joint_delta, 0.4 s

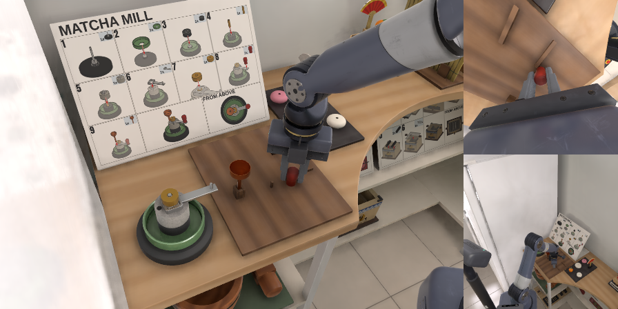R joints 39 39 95 0 46 55, 391 -270 35, 0 0 -100, -100 7 0, 23. Torso joints 516. Camera 453 244 596, 9 -70 -71, -99 -14 1

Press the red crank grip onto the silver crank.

R493468488500545502477
